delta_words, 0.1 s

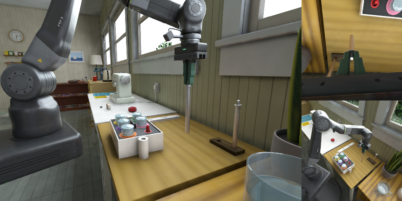R 134 35 547, 0 100 0, -52 0 85, 8. Base. Camera 298, 0 19 98, 100 1 0

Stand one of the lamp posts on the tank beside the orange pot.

R left 53 up 10 near 15 tipaway 0 close 8 B500500500
